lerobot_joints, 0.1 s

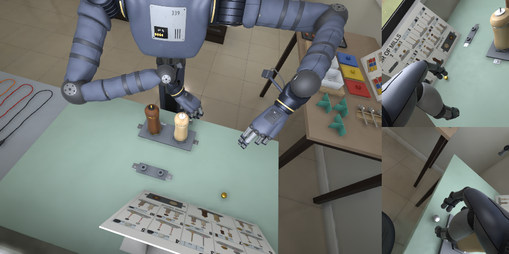R joints 53 18 -89 125 36 -69 33, 287 101 67, -1 0 -100, 30 95 0, 40, tips 15 19 124, 23 74 125, 6 74 125, -10 40 66, -21 39 59. L joints 115 78 -123 114 105 -46 -22, 473 299 192, 0 0 -100, -64 77 0, 76, tips 15 -1 124, 24 -92 126, 6 -92 125, -10 -40 66, -22 -39 59. Torso joints 770. Base. Camera 788 42 711, -55 8 -83, 1 100 9
{"right_j1.pos": 52.5, "right_j2.pos": 17.7, "right_j3.pos": -88.9, "right_j4.pos": 124.5, "right_j5.pos": 35.7, "right_j6.pos": -68.9, "right_j7.pos": 32.6, "right_grip.pos": 42, "right_thumb_x.pos": 15.1, "right_thumb_y.pos": 18.8, "right_thumb_z.pos": 124.3, "right_index_x.pos": 23.2, "right_index_y.pos": 74.1, "right_index_z.pos": 125.3, "right_middle_x.pos": 6.3, "right_middle_y.pos": 74.5, "right_middle_z.pos": 125.2, "right_ring_x.pos": -10.0, "right_ring_y.pos": 40.3, "right_ring_z.pos": 65.8, "right_little_x.pos": -21.1, "right_little_y.pos": 39.1, "right_little_z.pos": 59.4, "left_j1.pos": 115.4, "left_j2.pos": 77.6, "left_j3.pos": -122.9, "left_j4.pos": 113.6, "left_j5.pos": 104.9, "left_j6.pos": -45.6, "left_j7.pos": -22.0, "left_grip.pos": 79, "left_thumb_x.pos": 15.0, "left_thumb_y.pos": -1.0, "left_thumb_z.pos": 124.3, "left_index_x.pos": 23.9, "left_index_y.pos": -92.1, "left_index_z.pos": 125.5, "left_middle_x.pos": 6.3, "left_middle_y.pos": -92.3, "left_middle_z.pos": 125.2, "left_ring_x.pos": -9.8, "left_ring_y.pos": -40.4, "left_ring_z.pos": 66.2, "left_little_x.pos": -21.6, "left_little_y.pos": -38.8, "left_little_z.pos": 59.4, "t1.pos": 769.9, "forward.pos": 0.0, "left.pos": 0.0, "turn_left.pos": 0.0}

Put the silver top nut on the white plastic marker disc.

{"right_j1.pos": 50.5, "right_j2.pos": 16.6, "right_j3.pos": -89.9, "right_j4.pos": 121.8, "right_j5.pos": 31.6, "right_j6.pos": -68.2, "right_j7.pos": 33.6, "right_grip.pos": 44, "right_thumb_x.pos": 14.2, "right_thumb_y.pos": 18.4, "right_thumb_z.pos": 124.3, "right_index_x.pos": 23.3, "right_index_y.pos": 75.7, "right_index_z.pos": 125.3, "right_middle_x.pos": 6.3, "right_middle_y.pos": 75.4, "right_middle_z.pos": 125.2, "right_ring_x.pos": -10.0, "right_ring_y.pos": 40.5, "right_ring_z.pos": 66.2, "right_little_x.pos": -20.7, "right_little_y.pos": 39.1, "right_little_z.pos": 59.0, "left_j1.pos": 115.4, "left_j2.pos": 77.6, "left_j3.pos": -122.9, "left_j4.pos": 113.6, "left_j5.pos": 104.9, "left_j6.pos": -45.6, "left_j7.pos": -22.0, "left_grip.pos": 79, "left_thumb_x.pos": 14.9, "left_thumb_y.pos": -0.8, "left_thumb_z.pos": 124.0, "left_index_x.pos": 23.8, "left_index_y.pos": -91.7, "left_index_z.pos": 125.3, "left_middle_x.pos": 6.3, "left_middle_y.pos": -92.6, "left_middle_z.pos": 125.2, "left_ring_x.pos": -9.9, "left_ring_y.pos": -40.7, "left_ring_z.pos": 65.8, "left_little_x.pos": -21.3, "left_little_y.pos": -38.7, "left_little_z.pos": 59.3, "t1.pos": 769.9, "forward.pos": 0.1, "left.pos": 0.0, "turn_left.pos": 0.0}
